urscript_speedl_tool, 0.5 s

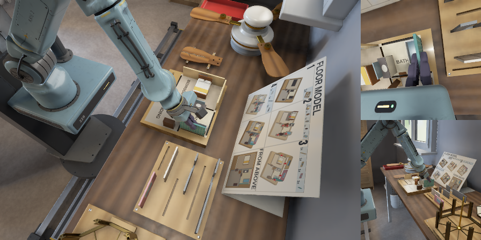R 44 601 327, 53 82 -21, -37 0 -93, 4. Base. Camera 688, 0 87 50, 100 0 0

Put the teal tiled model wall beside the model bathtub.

speedl(in_tool([-0.012, 0.001, 0.018, 0.00, 0.00, 0.00]), a=5)
rq_move(255)
set_base([0.000, 0.000, 0.000])
